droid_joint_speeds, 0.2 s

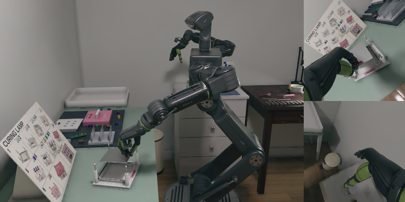R joints 85 130 -63 124 82 -77 39, 220 -565 259, 2 -1 -100, 74 -67 2, 96, tips 15 -12 123, 21 106 124, 4 106 125, -13 107 122, -28 104 102. L joints 64 113 -85 89 127 -36 -44, 309 643 106, 8 4 -100, -100 4 -7, 0, tips 15 -41 123, 24 -55 125, 6 -55 125, -10 -43 56, -22 -42 50. Torso joints 378. Base. Camera 52 1650 661, 15 -94 -31, -99 -15 -2

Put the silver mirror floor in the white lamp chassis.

[0.00, 0.00, 0.00, 0.00, 0.00, 0.00, 0.00, 0.00, 0.000, 0.000, 0.000, 0.000, 0.000, 0.000, 0.000, 0.000, 0.000, 0.000, 0.000, 0.000, 0.000, 0.000, 0.000, 0.12, -0.14, -0.44, -0.07, 0.14, 0.30, -0.25, 1.00, 0.000, 0.000, 0.000, 0.000, 0.000, 0.000, 0.000, 0.000, 0.000, 0.000, 0.000, 0.000, 0.000, 0.000, 0.000, 0.000, 0.000, 0.000, 0.00]
